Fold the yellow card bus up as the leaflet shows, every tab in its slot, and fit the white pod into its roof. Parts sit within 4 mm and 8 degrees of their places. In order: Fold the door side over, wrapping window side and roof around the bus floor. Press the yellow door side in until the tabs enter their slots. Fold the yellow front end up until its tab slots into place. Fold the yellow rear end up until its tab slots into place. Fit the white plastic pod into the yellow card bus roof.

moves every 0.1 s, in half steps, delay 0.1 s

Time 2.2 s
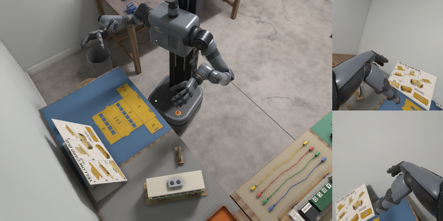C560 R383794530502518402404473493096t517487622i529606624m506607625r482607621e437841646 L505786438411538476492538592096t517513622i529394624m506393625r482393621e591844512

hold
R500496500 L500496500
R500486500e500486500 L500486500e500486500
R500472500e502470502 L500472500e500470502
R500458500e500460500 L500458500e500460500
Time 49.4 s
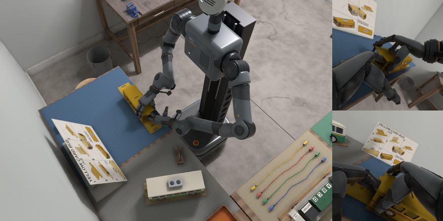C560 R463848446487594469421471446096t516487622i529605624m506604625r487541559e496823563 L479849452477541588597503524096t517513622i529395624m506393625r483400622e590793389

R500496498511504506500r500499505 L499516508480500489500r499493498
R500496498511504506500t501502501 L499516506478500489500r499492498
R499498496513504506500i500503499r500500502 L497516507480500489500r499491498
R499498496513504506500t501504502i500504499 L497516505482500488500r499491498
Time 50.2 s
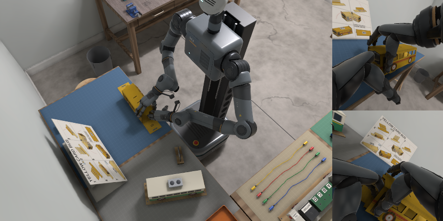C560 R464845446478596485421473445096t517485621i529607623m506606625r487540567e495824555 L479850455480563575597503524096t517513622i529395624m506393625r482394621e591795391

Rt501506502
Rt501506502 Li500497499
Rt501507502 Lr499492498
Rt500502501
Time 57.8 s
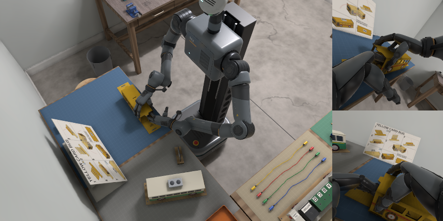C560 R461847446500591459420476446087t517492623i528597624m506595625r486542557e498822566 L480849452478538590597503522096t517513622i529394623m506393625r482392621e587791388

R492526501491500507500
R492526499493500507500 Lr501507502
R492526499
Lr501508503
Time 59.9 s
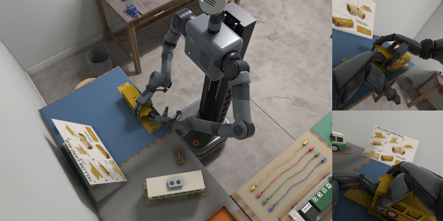C560 R460847445497590457421472446086t518493624i528597625m506595625r486543556e498823566 L479849452478538590597503522096t517513622i529394623m506393625r482394621e587791388

R494522503t499509502m500499500
Rt499508502i499493501m500499500
Rt499507502i500494501m500499500
Rm500500499
Rt499508502r500500501
Rt499509502m500499500 Lr500505501
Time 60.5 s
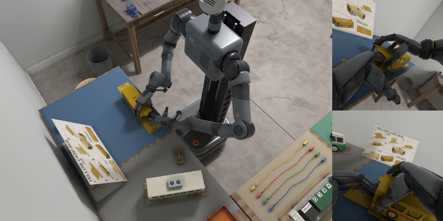C560 R460847445497590457421471446088t518492624i528598624m506596624r486543557e499823567 L480849452478538590597503522096t517513622i529394623m506393625r482394621e587791388

R496520503t499510502i499492501
Rm500498500
R496518503m500497500r500500499 Lr500504501
R497516505
R499514504
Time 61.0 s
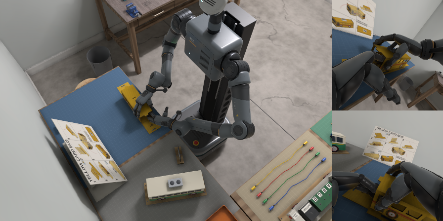C560 R460847445497590457421472446087t518494624i528598624m506596625r486543557e499823567 L479849452478538590597503522096t517513622i529394623m506393625r482394621e587791388

hold
R496512503
Lr500503501
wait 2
R496512503499500496500
R496512503499500494500 Lr500502501
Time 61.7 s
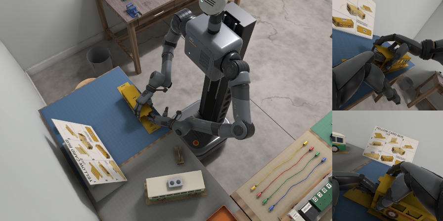C560 R461847446497590457421472446086t518494624i528598624m506596625r486543557e499823567 L479849452478538590597503522096t517513622i529394623m506393625r482394621e587791388

R496510503499500494500
R496508503501500494500
R496508503501500494500
R496508503501500494500
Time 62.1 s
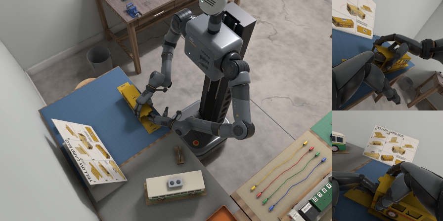C560 R461847446499591458420474446087t517493624i528598624m506596625r486543557e498822566 L479849452478538590597503522096t517513622i529394623m506393625r482394621e587791388

R496508503499500494500 Lr500501501
hold
hold
R496508503499500496500 Lr500501500
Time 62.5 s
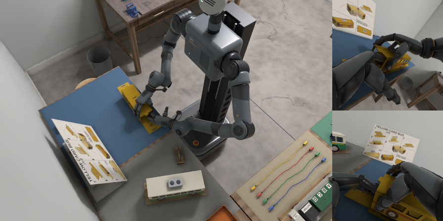C560 R461847446500591458420475446087t517493624i528598624m506596625r486543557e498822566 L480849452478538590597503522096t517513622i529394623m506393625r482394622e587791388

R496508503501500494500
Rt501508502m500498500
R497510505501500494500 Lr500501500
Lr500501500
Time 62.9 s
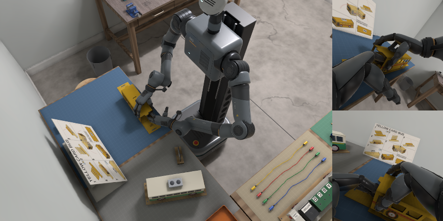C560 R461847446501591459419477446089t518492623i528598624m506596625r486543557e497822566 L480849452478538590597503522096t517513622i529394623m506393625r482394621e587791388

R496514503 Lr500501500
R496518503 Lr500501500
R496522503 Lr500501500
R496524503 Lr500501500
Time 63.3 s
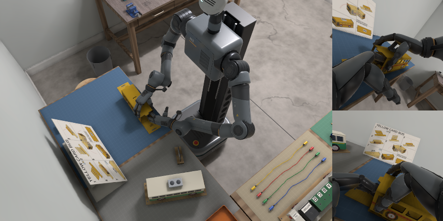C560 R461847446501591459420476446089t518491623i528598624m506596625r486543557e497822566 L480849452478538590597503522096t517513622i529394623m506393625r482393621e587791388

R496524503 Lr500501501
Lr500501501
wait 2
Rt500517503i499490501m500496500
R494522501499500494500t501523503i499487501m500493500
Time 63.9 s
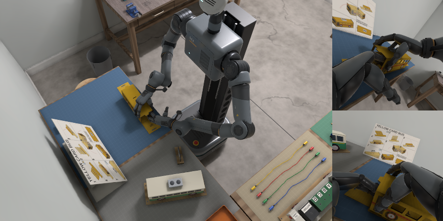C560 R461847446500591459420475446089t518492623i528598624m506596624r486543557e498822566 L480849452478538590597503522096t517513622i529394623m506393625r482393621e587791388

Ri499486501m500492500
R494520501499502494500t500520503i499486502
Ri499485502m500492500
hold
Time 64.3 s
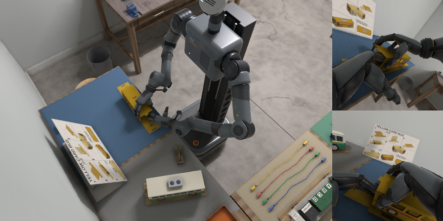C560 R461847446499591458420474446083t518496624i528598624m506595625r486543557e498823566 L480849452478538590597503522096t517513622i529394623m506393625r482393621e587791388

hold
Rt501515502i499488501m500494500
Rt501510502i499490501m500496500
R499518504501500492500t501507501i499491501m500498500
Rt501505501i499492501m500499500
R498516502501500492500t500504501i499492501m500499500 Lr500501500
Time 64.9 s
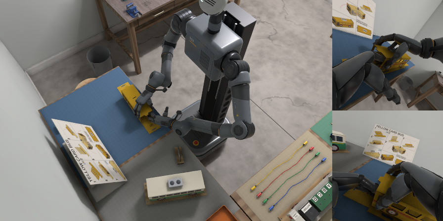C560 R461847446499591458420475446085t518495624i528598624m506596625r486543557e498822566 L480849452478537590597503522096t517513622i529394623m506393625r482393621e587791388

Rt500504501i499493501
R496516503t500504501m500499500r500500501
R496514503i499494501m499500500r500499502
hold
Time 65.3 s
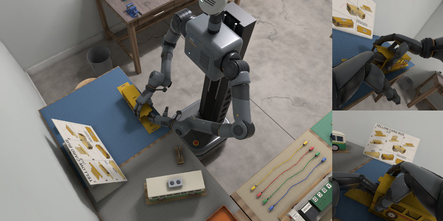C560 R461847446500591459420476446088t518493624i528598624m506597624r487542557e498822566 L480849452478537590597503522096t517513622i529394623m506393625r482393621e587791388

R496512503t501505501r500499503
Rt501504501
Lr500501501
R496510503t500503501r500500502
Rr500500502
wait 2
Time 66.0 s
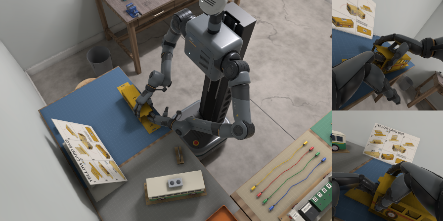C560 R461847446501591459419476446089t518492624i528599624m506597624r487541559e498822566 L480849452478538590597503522096t517513622i529394623m506393625r482394621e587791388

hold
R496512501t500505501
R496516501500500498500 Lr500499500
R498518502498500500500
R498522502498500500500m500498500r500501500
R498524502498500498500
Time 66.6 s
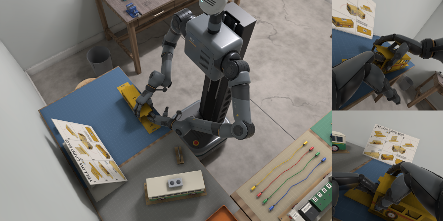C560 R461847446499591458420474446088t518493624i528599624m506597624r487541559e499823567 L480849452478538590597503522096t517513622i529394623m506393625r482393621e587791388

R498526502498500498500
hold
Rt499505501m500499500 Lr500500499
hold
hold
